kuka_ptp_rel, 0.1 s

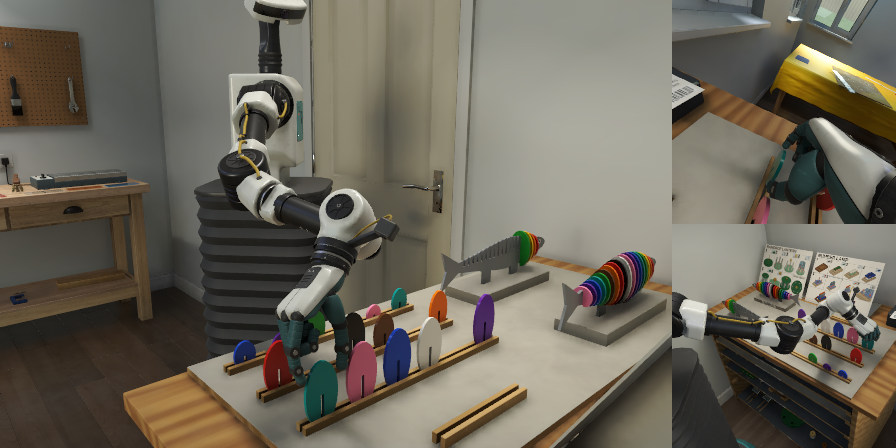R joints 6 64 55 23 -77 117, 250 -832 95, 20 -22 -96, -70 -72 2, 35, tips 15 13 125, 15 81 125, 6 43 74, -10 40 66, -21 39 59. Torso joints 414. Base. Camera 351 -1474 439, -12 97 -22, 99 12 -1

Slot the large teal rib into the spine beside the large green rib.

PTP_REL {A1 0.26, A2 -0.43, A3 -0.53, A4 -0.46, A5 0.41, A6 -0.08}
GRIP(28.2)
